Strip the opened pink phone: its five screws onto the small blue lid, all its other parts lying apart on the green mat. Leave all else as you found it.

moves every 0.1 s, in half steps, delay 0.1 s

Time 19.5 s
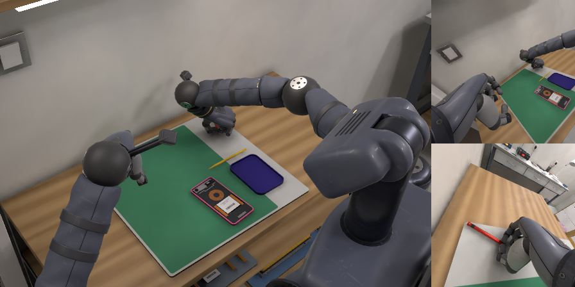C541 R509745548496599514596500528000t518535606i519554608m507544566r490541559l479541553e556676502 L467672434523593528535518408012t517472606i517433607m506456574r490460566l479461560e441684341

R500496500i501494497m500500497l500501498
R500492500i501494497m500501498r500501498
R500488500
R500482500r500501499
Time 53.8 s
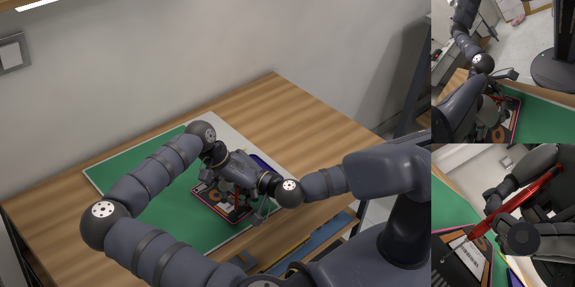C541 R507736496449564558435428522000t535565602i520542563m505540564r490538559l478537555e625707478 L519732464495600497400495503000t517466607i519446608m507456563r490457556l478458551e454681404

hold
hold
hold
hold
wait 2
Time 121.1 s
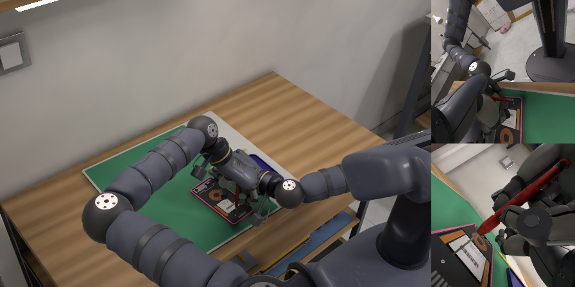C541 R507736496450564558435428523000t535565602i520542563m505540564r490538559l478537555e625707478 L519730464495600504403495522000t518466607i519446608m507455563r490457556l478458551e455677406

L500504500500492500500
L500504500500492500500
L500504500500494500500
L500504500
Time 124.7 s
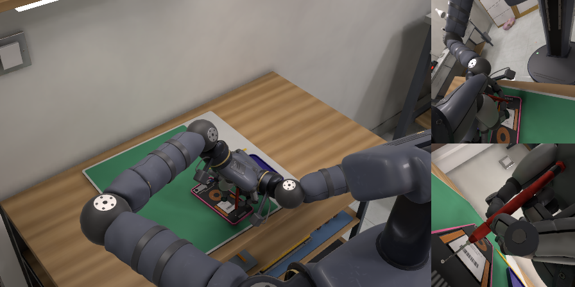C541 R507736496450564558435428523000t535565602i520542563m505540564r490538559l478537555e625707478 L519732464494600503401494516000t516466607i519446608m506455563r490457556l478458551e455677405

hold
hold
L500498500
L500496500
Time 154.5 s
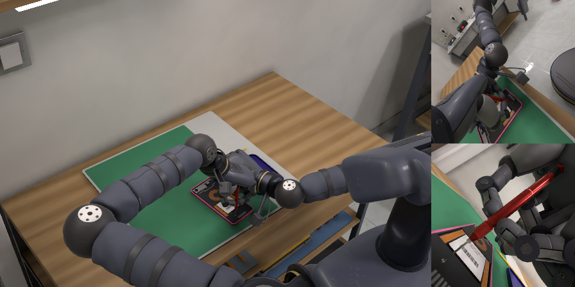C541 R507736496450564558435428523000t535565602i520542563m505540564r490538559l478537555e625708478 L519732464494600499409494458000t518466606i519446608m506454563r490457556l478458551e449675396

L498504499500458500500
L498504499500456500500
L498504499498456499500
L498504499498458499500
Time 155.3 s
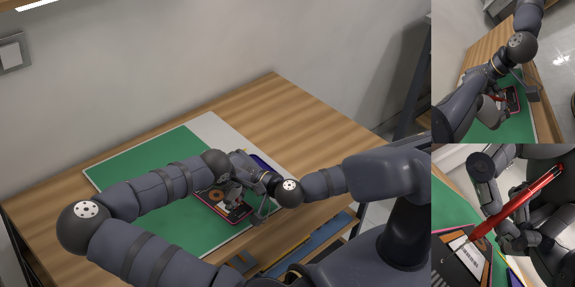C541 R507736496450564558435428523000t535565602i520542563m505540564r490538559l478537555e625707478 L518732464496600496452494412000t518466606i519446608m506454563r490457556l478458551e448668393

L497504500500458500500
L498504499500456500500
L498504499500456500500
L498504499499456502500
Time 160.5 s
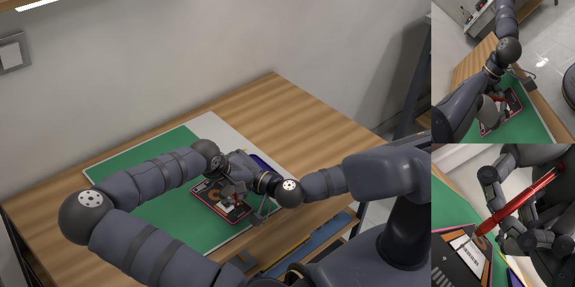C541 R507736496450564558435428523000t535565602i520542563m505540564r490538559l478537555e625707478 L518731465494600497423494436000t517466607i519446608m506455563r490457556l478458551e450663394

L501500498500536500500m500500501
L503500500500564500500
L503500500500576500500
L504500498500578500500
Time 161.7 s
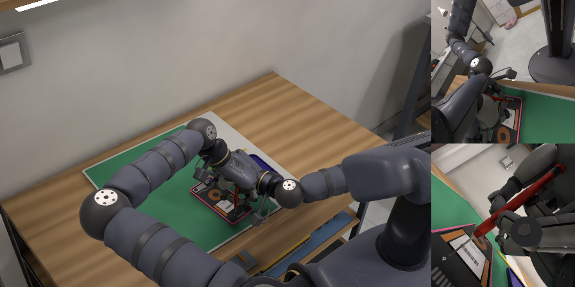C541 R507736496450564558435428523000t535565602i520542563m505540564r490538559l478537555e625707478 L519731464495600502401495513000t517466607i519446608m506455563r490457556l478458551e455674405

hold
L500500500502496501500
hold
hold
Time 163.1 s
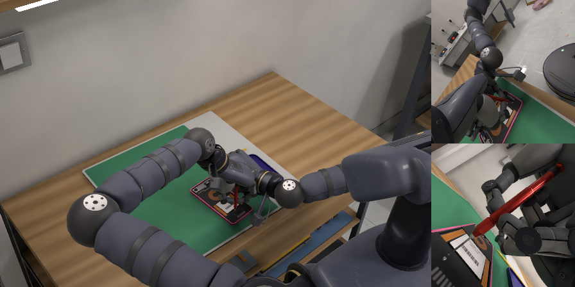C541 R507736496450564558435428523000t535565602i520542563m505540564r490538559l478537555e625707478 L518731464494600500404494473000t517466607i519446608m506455563r490457556l478458551e451671399

L497500500501456498500e492474478
L498498499501464498500
L500498500500472500500
L500500500500480500500
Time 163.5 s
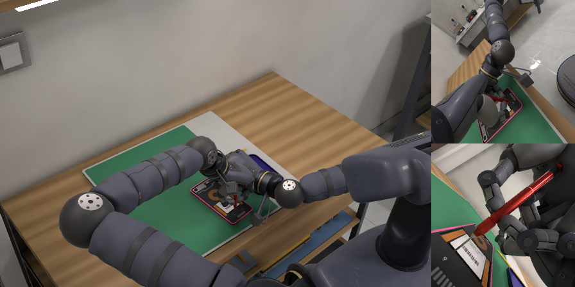C541 R506736496450564558435428523000t535565602i520542563m505540564r490538559l478537555e625708478 L518731464494600499416495446000t517466607i519446608m506455563r490457556l478458551e450666395

L500500500500488500500
hold
hold
hold
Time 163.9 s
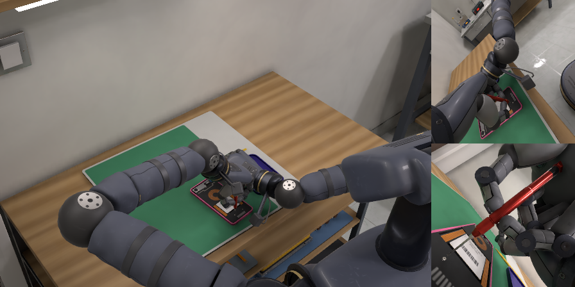C541 R507736496450564558435428523000t535565602i520542563m505540564r490538559l478537555e625707478 L518731464495600498420494440000t517466607i519446608m506455563r490457556l478458551e449664394

L500500500500488500500
L500500500500476500500
L500498500500468500500
L498498499500462500500
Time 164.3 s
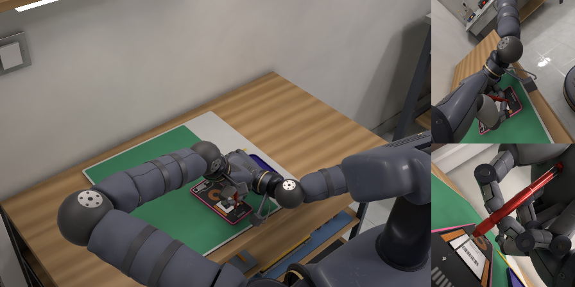C541 R507736496450564558435428523000t535565602i520542563m505540564r490538559l478537555e625707478 L518731464495600497428494431000t517466607i519446608m506455563r490457556l478458551e450663393

L498498499500460500500e507474501
L498500499500458500500
L497500500500458500500
L498500499500458500500
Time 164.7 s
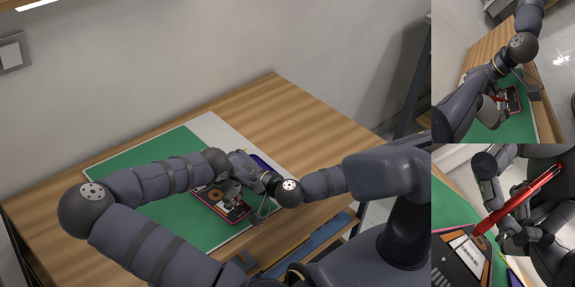C541 R507736496450564558435428523000t535565602i520542563m505540564r490538559l478537555e625707478 L517731464496600496452494412000t517466607i519446608m506455563r490457556l478458551e451658393

L500500500500464500500
L500498500500472500500
L500498500500482500500
L500500500500488500500
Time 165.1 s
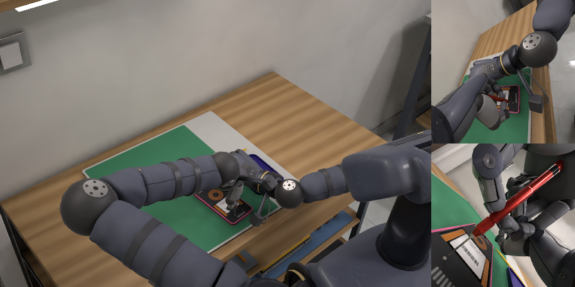C541 R507736496450564558435428523000t535565602i520542563m505540564r490538559l478537555e625707478 L517731464497600495475495403000t517466607i519446608m506455563r490457556l478458551e451657395

hold
hold
hold
L500498500499490502500e506490505
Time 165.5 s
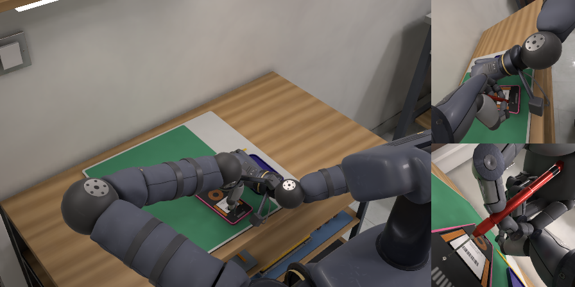C541 R507736496450564558435428523000t535565602i520542563m505540564r490538559l478537555e625707478 L517731464497600495478494403000t517466607i519446608m506455563r490457556l478458551e452657395

L498498499500480500500
L501500498500470500500
L500500497500464500500
L498500499500462500500
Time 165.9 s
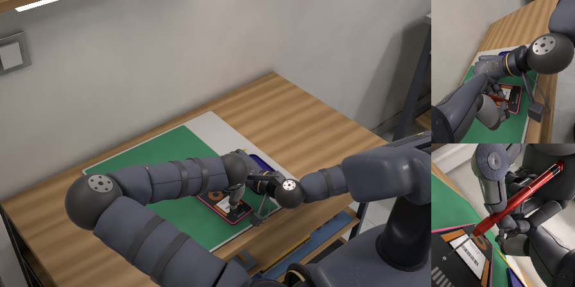C541 R507736496450564558435428523000t535565602i520542563m505540564r490538559l478537555e625707478 L517731464498600494495494400000t517466607i519446608m506455563r490457556l478458551e453656397

L498500499500462500500
L501500498500462500500e518492525
L501500498499462502500
L501500498499468502500
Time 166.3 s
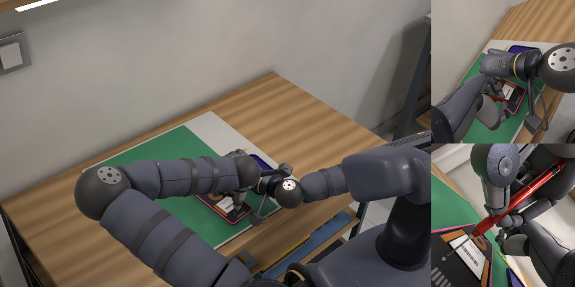C541 R507736496450564558435428523000t535565602i520542563m505540564r490538559l478537555e625707478 L517731464500600494524494403000t517466607i519446608m506455563r490457556l478458551e456656401

L500500500500474500500
L498498499500482500500
L498500499500490500500
L500500500
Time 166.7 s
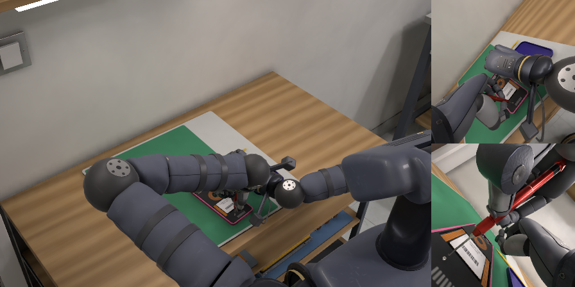C541 R507736496450564558435428523000t535565602i520542563m505540564r490538559l478537555e625707478 L517731463501600494541494409000t517466607i519446608m506455563r490457556l478458551e459655405

hold
hold
hold
L498500499500490500500
L500500497500478500500e517490514
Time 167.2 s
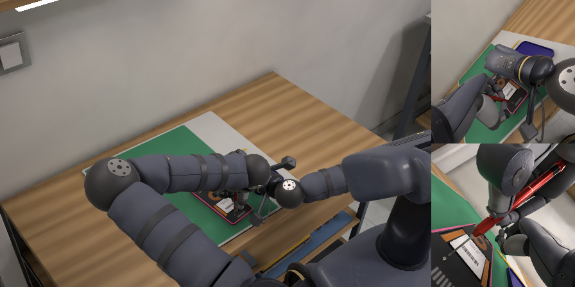C541 R507736496450564558435428523000t535565602i520542563m505540564r490538559l478537555e625707478 L517731464501600494542494409000t517466607i519446608m506455563r490457556l478458551e459655406

L501500498500468500500
L501498498500460500500
L501498498499458502500
L498500499499458502500
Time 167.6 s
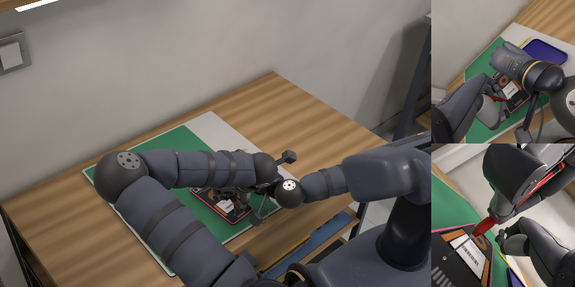C541 R507736496450564558435428523000t535565602i520542563m505540564r490538559l478537555e625707478 L517731463503600495561494421000t517466607i519446608m506455563r490457556l478458551e463654410

L501500498500458500500
L501500498500458500500
L500500497500458500500e523500522
L500500497500458500500
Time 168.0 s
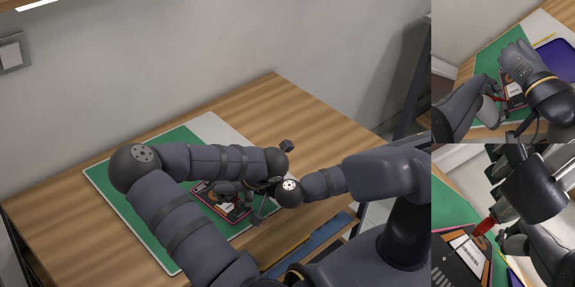C541 R507736496450564558435428523000t535565602i520542563m505540564r490538559l478537555e625707478 L517731463504600495583494444000t517466607i519446608m506455563r490457556l478458551e469655415

L501498498500458500500
L501500498500458500500
L501500498499458502500
L501500498499460502500e523498516
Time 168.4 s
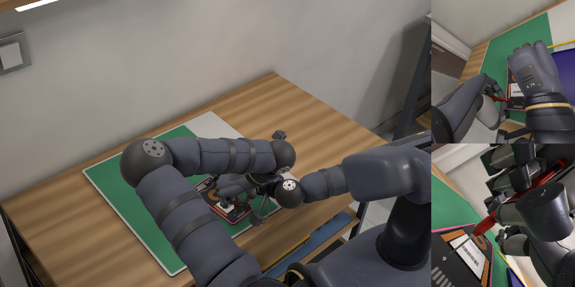C541 R507736496450564558435428523000t535565602i520542563m505540564r490538559l478537555e625707478 L517731463506600497596494474000t517466607i519446608m506455563r490457556l478458551e473656420

L501500498500466500500e522486511
L501498498500474500500e521480507
L500498500500482500500
L500500500500490500500
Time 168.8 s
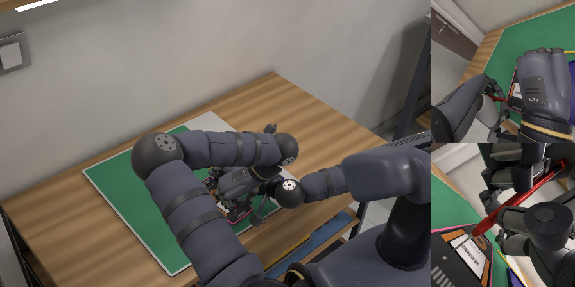C541 R507736496450564558435428523000t535565602i520542563m505540564r490538559l478537555e625707478 L517731462506600498600494500000t517466607i519446608m506455563r490457556l478458551e478654422

L500500500500496500500
L500500500500498500500
hold
hold
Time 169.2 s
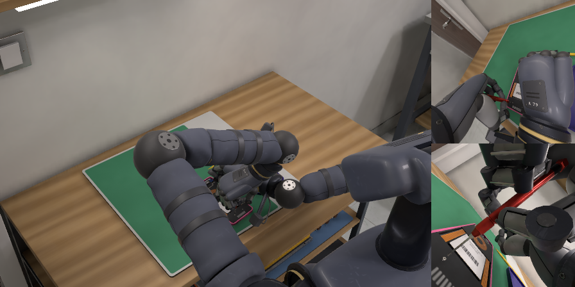C541 R507736496450564558435428523000t535565602i520542563m505540564r490538559l478537555e625707478 L517731462506600499600494505000t517466607i519446608m506455563r490457556l478458551e478654423

L500498500500516500500
L499498502500536500500t501498498e489488488
L497498503500558500500
L499498502500578500500
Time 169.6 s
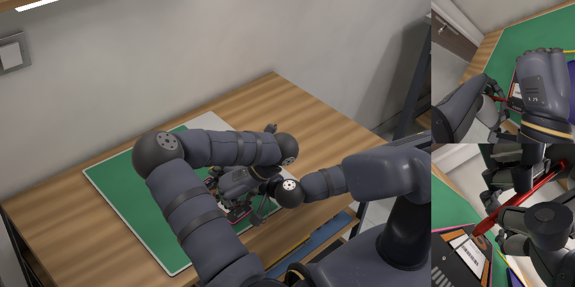C541 R507736496450564558435428523000t535565602i520542563m505540564r490538559l478537555e625707478 L517731463505600498600494492000t517466607i519446608m506455563r490457556l478458551e477653422

L499498502500594500500e453486456
L499498504500604500500t500496498i501506496
L500498503500608500500i502507496m500500499e439496436
L500500503500608500500t500495497
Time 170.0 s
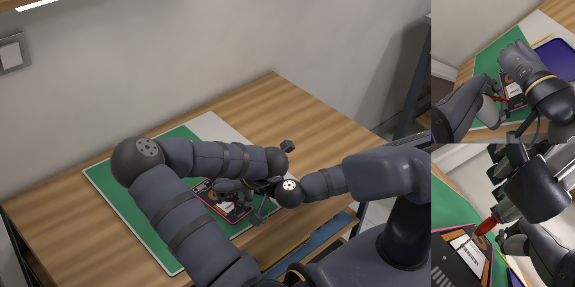C541 R507736496450564558435428523000t535565602i520542563m505540564r490538559l478537555e625707478 L517731463503600494572494431000t518466607i519446608m506455563r490457556l478458551e468651413

L502500504500608500500
L503500503498606499500e449516437
L502500501500594497500e470496449
L502498501501580498500
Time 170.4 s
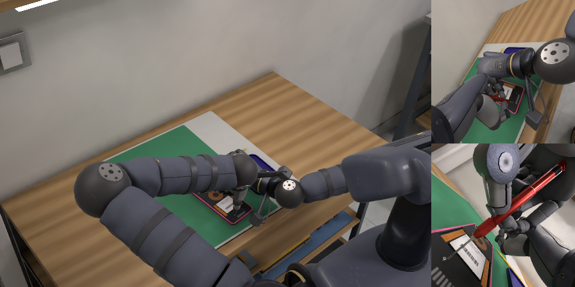C541 R506736496450564558435428523000t535565602i520542563m505540564r490538559l478537555e625707478 L517731464497600493500493400000t518466607i521447608m506455563r490457556l478458551e456653399

L503498503501572498500
L503500503501570498500
L503500503501568498500e484538494
L502500501500568500500e479572501
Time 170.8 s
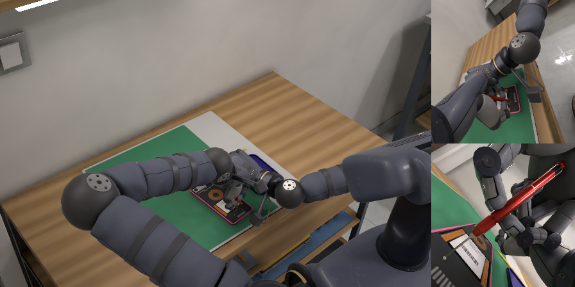C541 R507736496450564558435428523000t535565602i520542563m505540564r490538559l478537555e625707478 L518731464495600496446494416000t518466607i521447608m506455563r490457556l478458551e452653394

L500500500500576500500e482596509
L501500498500584500500e495602522
L503500497500584500500
L504500498500582500500
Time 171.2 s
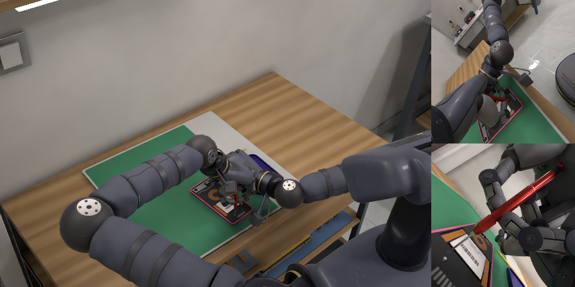C541 R506736496450564558435428523000t535565602i520542563m505540564r490538559l478537555e625707478 L518731464494600499409494458000t518466607i521447608m506455562r490457556l478458551e449672396

L504500498500572500500
L503500500500554500500
L500500500502532501500
hold
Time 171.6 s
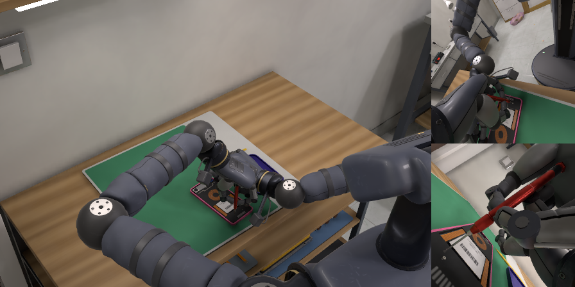C541 R507736496450564558435428523000t535565602i520542563m505540564r490538559l478537555e625707478 L519731464495600502401495509000t518466607i521447608m506455562r490457556l478458551e454678404

L501502498500498500500
L500504500500494500500
L500504500500494500500
hold
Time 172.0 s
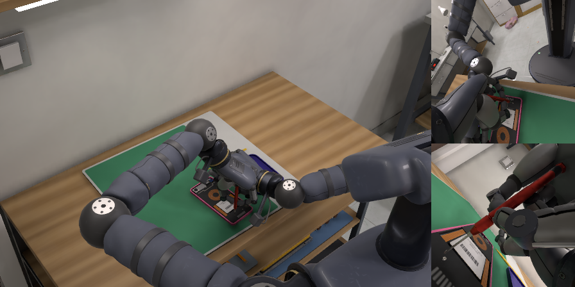C541 R507736496450564558435428523000t535565602i520542563m505540564r490538559l478537555e625707478 L519731464495600503401494512000t518466607i521447608m506455562r490457556l478458551e454679404

L500500500500498500500
L500500500500498500500
hold
hold
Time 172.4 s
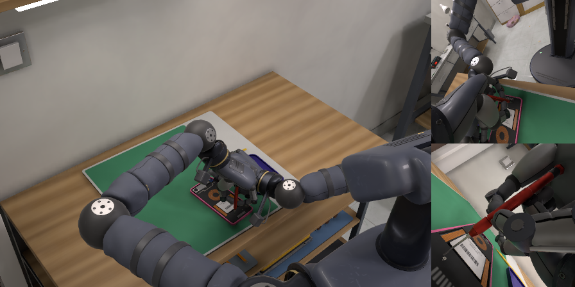C541 R507736496450564558435428523000t535565602i520542563m505540564r490538559l478537555e625707478 L519731464495600503401494510000t518466607i521447608m506455562r490457556l478458551e454679404

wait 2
L500500500500498500500
Lt501495497
L500500500500498500500
L500500503500498500500
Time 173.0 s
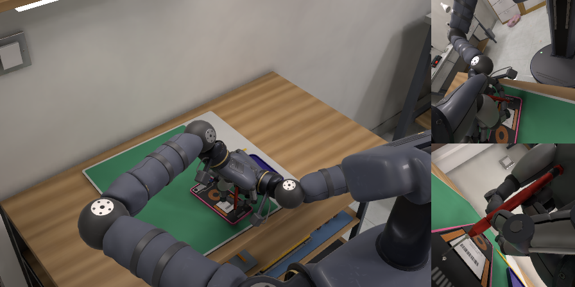C541 R507736496450564558435428523000t535565602i520542563m505540564r490538559l478537555e625707478 L519732464495600503401494509000t518466607i521447608m506455562r490457556l478458551e454679404

L500500503500498500500
L502498501500498500500
hold
L500500500
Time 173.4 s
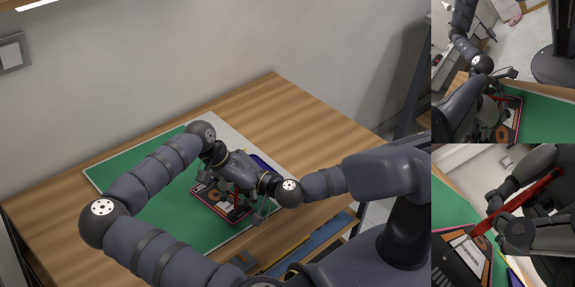C541 R507736496450564558435428523000t535565602i520542563m505540564r490538559l478537555e625707478 L519732465495600502400494507000t519466607i521447608m506455562r490457556l478458551e454679404

L500500500
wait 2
L500500500500498500500
hold
L500500500500498500500
hold
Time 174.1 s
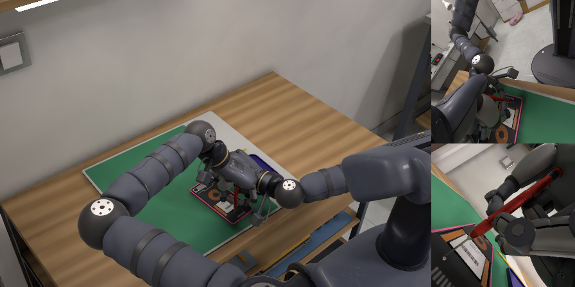C541 R507736496450564558435428523000t535565602i520542563m505540564r490538559l478537555e625707478 L519732465495600502400494506000t519466607i521447608m506455562r490457556l478458551e454679404

L502500501500498500500
hold
hold
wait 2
L500500500500498500500
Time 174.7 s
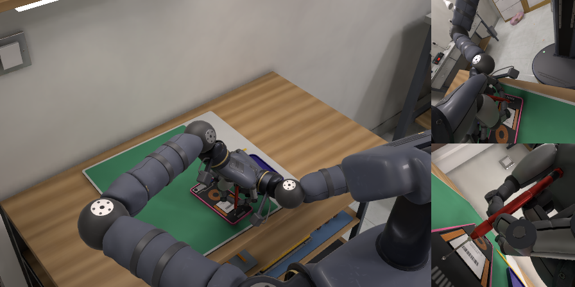C541 R507736496449564558435428523000t535565602i520542563m505540564r490538559l478537555e625707478 L519732465495600503400494505000t519466607i521447608m506455562r490457556l478458551e454679404

hold
hold
L500498500
L500498500499498502500
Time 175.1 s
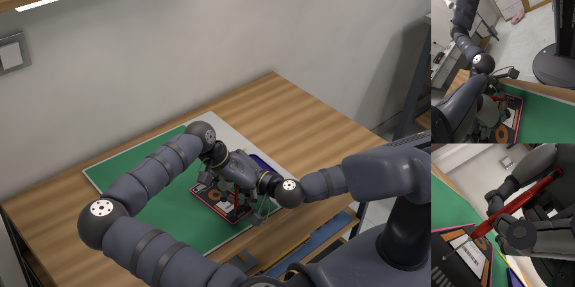C541 R507736496449564558435428523000t535565602i520542563m505540564r490538559l478537555e625707478 L519732465495600503400495504000t519466607i521447608m506455562r490457556l478458551e453679403

hold
hold
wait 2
L500504500500498500500
L500506500
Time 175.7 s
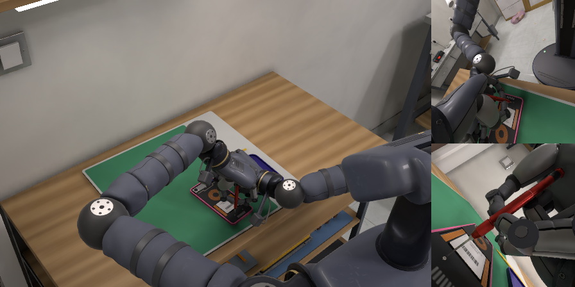C541 R507736496449564558435427522000t535565602i520542563m505540564r490538559l478537555e625707478 L519731465494600502400494503000t519466607i521447608m506455562r490457556l478458551e453679403

L499506502500494500500t502495497
L499506502500490500500
L499506502498486499500
L497504500498482499500
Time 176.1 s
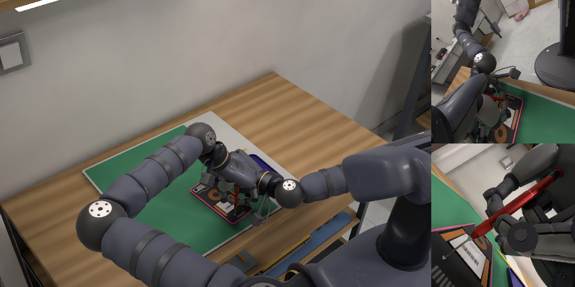C541 R507736496449563558435427522000t535565602i520542563m505540564r490538559l478537555e625708478 L519732465494600503400494498000t520466607i521447608m506455562r490457556l479458551e453679403

L497506500499478502500
L499506502499476502500e493492489
L497504500498474499500
L497504500498472499500
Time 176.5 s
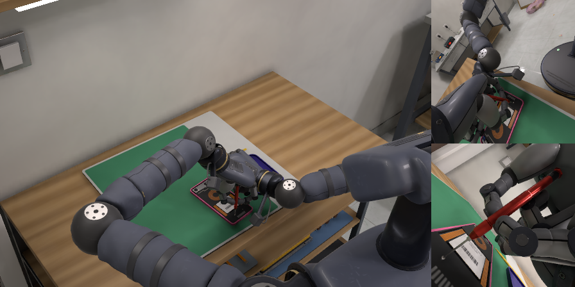C541 R507736496449563558435427522000t535565602i520542563m505540564r490538559l478537555e625707478 L519732465494600501402494482000t520466607i521447608m506455562r490457556l479458551e451678400

L497504500499470502500
L497504500499470502500
L497504500500470500500e495484488
L497504500500470500500
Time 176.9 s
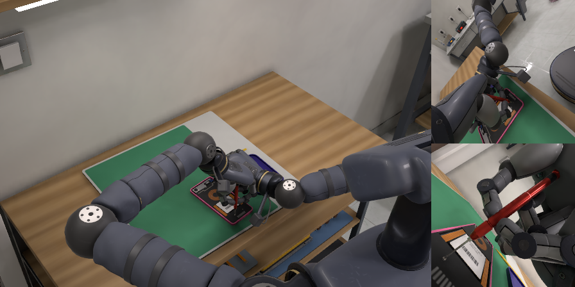C541 R507736496449564558435428522000t535565602i520542563m505540564r490538559l478537555e625707478 L518732465494600500408494461000t520466607i521447608m506455562r490457556l478458551e450676397

L496504499500470500500
L497504497500470500500
L498504499500470500500
L497504500500470500500
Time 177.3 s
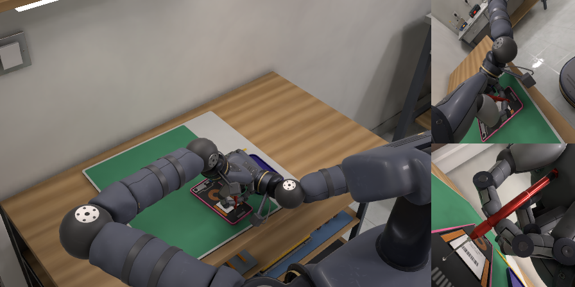C541 R507736496449564558435428523000t535565602i520542563m505540564r490538559l478537555e625707478 L518732465494600498419494441000t520466606i521447608m506455562r490457556l478458551e448673394

L497504500500470500500
L498504499500470500500
L498504499500470500500
L498504499500470500500e500484497
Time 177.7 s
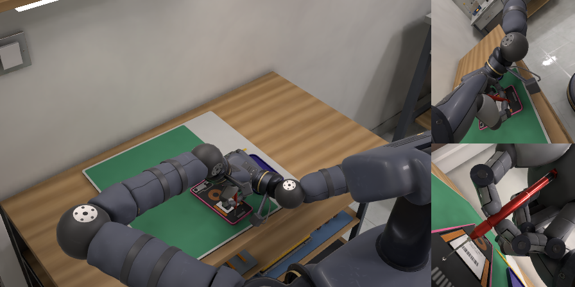C541 R507736496450564558435428523000t535565602i520542563m505540564r490538559l478537555e625707478 L517732465495600497434495425000t520466606i521447608m506455562r490457556l478458551e448671393

L498504499500470500500
L498504499499470502500
L498504499499470502500
L498504499500470500500
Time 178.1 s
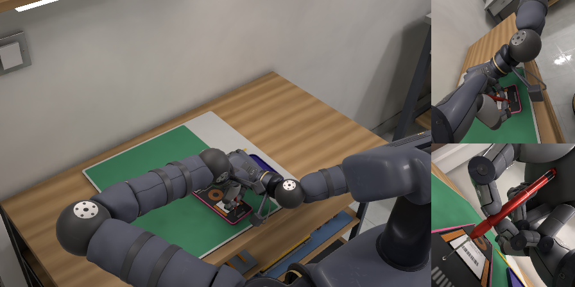C541 R507736496450564558435428523000t535565602i520542563m505540564r490538559l478537555e625707478 L517732465495600496453494412000t520466606i521447608m506455562r490457556l478458551e448668393

L497504497500470500500
L498504499500470500500
L498504499500470500500
L498504499500472500500
